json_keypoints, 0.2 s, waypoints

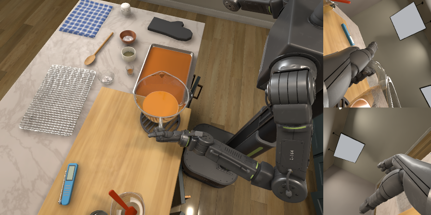R 556 -99 586, 12 98 17, 99 -10 -13, 81, tips 13 -10 103, 18 89 104, 3 90 105, -11 90 102, -24 88 86. L 412 341 226, 85 -44 27, -50 -85 17, 0, tips 46 -84 65, 17 -31 52, 4 -35 44, -10 -37 46, -25 -37 42. Camera 303 630 881, 14 -47 -87, -92 -38 6
{"right": {"points": [541.4, -216.0, 565.4, 505.9, -93.7, 592.0, 605.3, -103.5, 579.3], "thumb": [12.5, -10.3, 103.3], "index": [17.8, 89.0, 104.3], "middle": [3.3, 89.6, 105.3], "ring": [-10.6, 89.9, 102.2], "little": [-23.6, 87.9, 85.8]}, "left": {"points": [309.3, 394.0, 192.5, 406.8, 332.5, 227.2, 416.7, 349.6, 223.8], "thumb": [45.7, -83.9, 65.1], "index": [17.1, -30.6, 51.8], "middle": [4.1, -35.5, 44.0], "ring": [-10.5, -36.7, 45.8], "little": [-24.5, -36.7, 41.8]}}

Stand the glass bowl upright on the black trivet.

{"right": {"points": [540.6, -216.8, 565.6, 505.1, -94.5, 592.3, 604.4, -104.3, 579.7]}, "left": {"points": [302.0, 411.4, 173.1, 399.8, 355.2, 215.3, 409.5, 372.0, 210.5], "thumb": [45.4, -84.0, 65.0], "index": [18.6, -36.1, 48.4], "middle": [4.3, -37.4, 43.8], "ring": [-10.5, -37.7, 43.9], "little": [-24.6, -36.9, 41.3]}}
